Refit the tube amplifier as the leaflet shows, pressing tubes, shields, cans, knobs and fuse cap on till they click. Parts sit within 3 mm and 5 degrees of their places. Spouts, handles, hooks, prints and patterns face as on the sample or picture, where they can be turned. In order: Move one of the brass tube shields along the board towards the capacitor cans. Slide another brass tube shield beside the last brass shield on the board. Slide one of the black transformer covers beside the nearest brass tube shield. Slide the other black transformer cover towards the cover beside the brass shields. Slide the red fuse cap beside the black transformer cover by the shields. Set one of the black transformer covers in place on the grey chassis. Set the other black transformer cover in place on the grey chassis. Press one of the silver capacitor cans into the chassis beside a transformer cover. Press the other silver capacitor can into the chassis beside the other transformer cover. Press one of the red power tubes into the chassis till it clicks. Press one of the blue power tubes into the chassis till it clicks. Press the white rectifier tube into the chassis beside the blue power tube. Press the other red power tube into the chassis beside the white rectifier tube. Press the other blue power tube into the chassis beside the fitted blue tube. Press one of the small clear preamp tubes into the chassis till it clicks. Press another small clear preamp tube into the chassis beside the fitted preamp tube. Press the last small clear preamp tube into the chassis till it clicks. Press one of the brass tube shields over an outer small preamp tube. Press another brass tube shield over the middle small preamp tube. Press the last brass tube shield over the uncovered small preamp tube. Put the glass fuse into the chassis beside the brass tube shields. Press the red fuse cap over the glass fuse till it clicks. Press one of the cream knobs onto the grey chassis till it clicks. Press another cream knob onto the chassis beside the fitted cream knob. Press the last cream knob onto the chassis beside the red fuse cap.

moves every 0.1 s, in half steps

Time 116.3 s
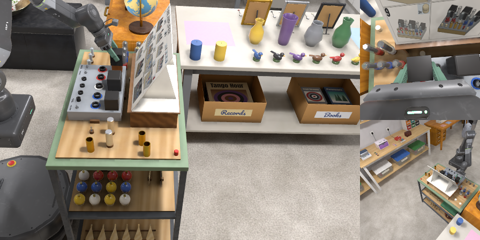C542 R446729604550587503506500400055e364616564

R499542498
R498540496
R498532496
R499522498
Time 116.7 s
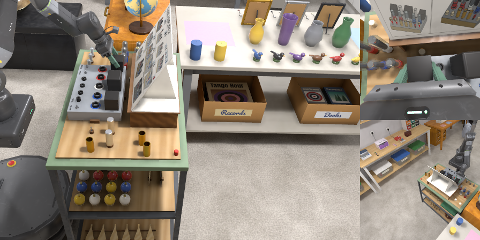C542 R446739604550587503506500400055e368619568

R497510499
hold
hold
R499498498
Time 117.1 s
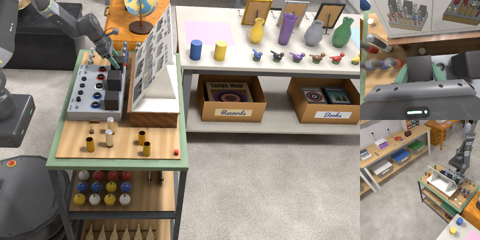C542 R446740604550587503506500400055e369619569

hold
hold
hold
R499498498500500500510
R499498498500500500504
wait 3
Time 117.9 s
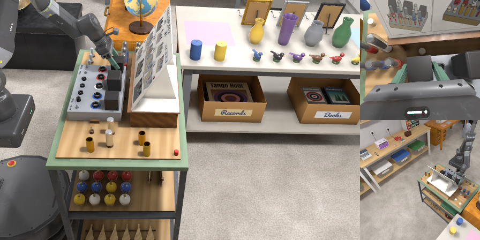C542 R446740604550587503506500400059e369619569

hold
hold
hold
R498482496
R498460496
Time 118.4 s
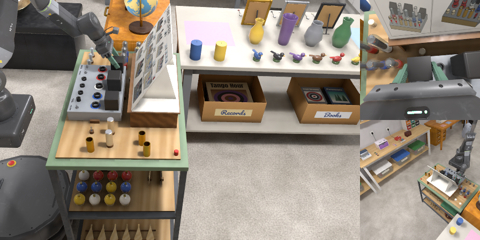C542 R446738604550587503506500400059e369619568

R499432494
R499416485499500503500
R500426453499500507500
R501450424501500511500
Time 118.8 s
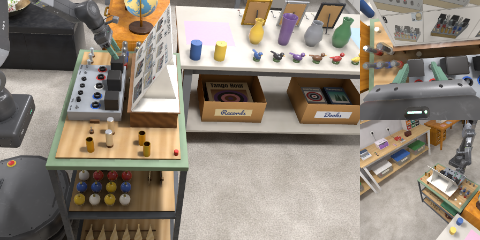C542 R446723598547588503506500400059e361613560

R504478403500500513500
R505498394498500514477
R504508392498500514500
R502510393498502514500
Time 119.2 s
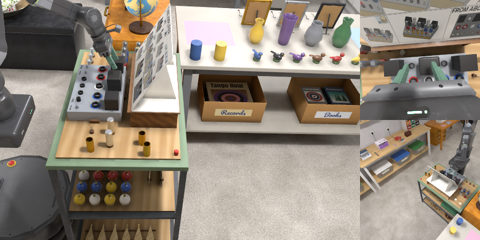C542 R447722576538593503506501400051e359610549

R502510393498502514500
R505508394498500514500
R505506394498500514500
R505508394498500514500
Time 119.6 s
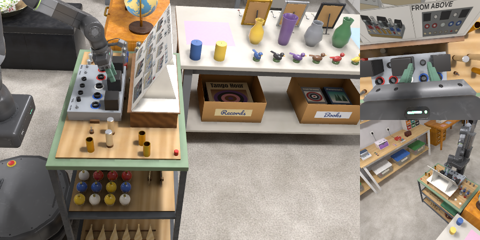C542 R448724556529596502505501400036e361609542

R503508394498500514500
R503508394498500514500
R502508393498500514500
R504508392498500514500
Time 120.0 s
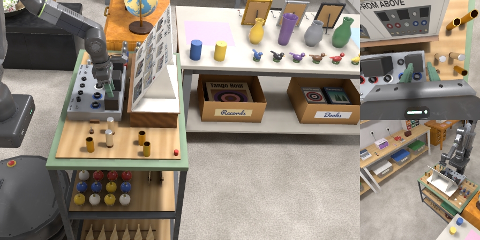C542 R449726533519598502506501400036e366610536

R503508394499500516500
R503506394498500514500
R503506394498502514500
R504510396498502514500
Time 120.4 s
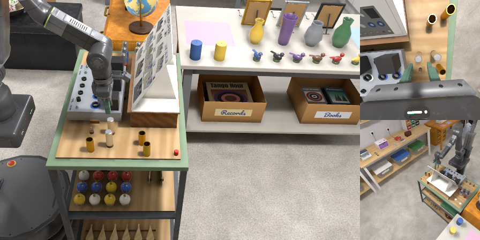C542 R450728508506600501505501400036e374613528

R503526408497500512500
R502542426498500510500
R499546456498500505500
R499540483499500503500
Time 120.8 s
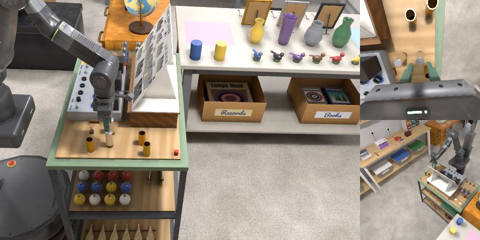C542 R451737494500600501505501400036e384619521

R497522499
hold
hold
hold
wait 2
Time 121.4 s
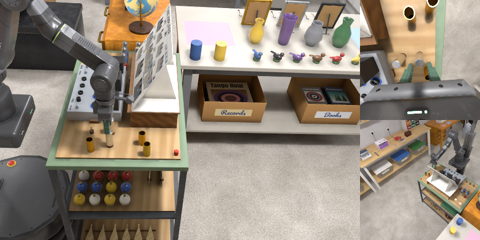C542 R451739494500600500505500400036e386620521

R499498503
R498500505
hold
hold
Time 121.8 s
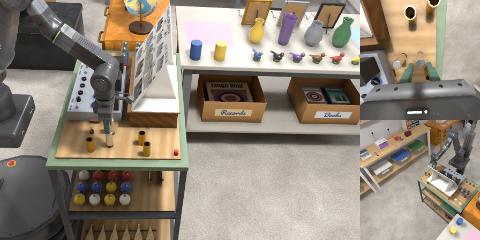C542 R451739495500600500505500400036e386620521

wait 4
R497510499
R499522498
R500530500
R498532501
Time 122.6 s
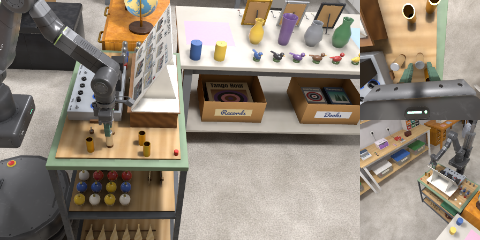C542 R451742495500600500505500400036e388621520

R498528501
R498524501
R498514501
hold
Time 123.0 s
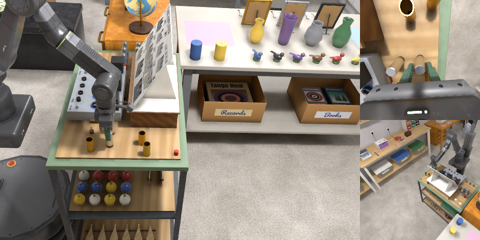C542 R451748495500600500505500400036e391623520

hold
R498498501500500500476
hold
hold
hold
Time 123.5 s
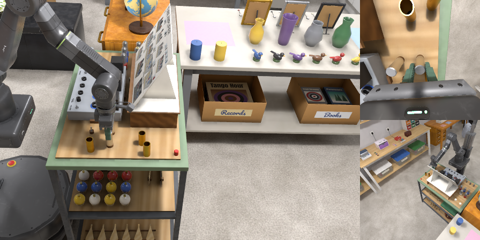C542 R451748495500600500505500400026e391623520

hold
hold
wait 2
R498480501
R498458501
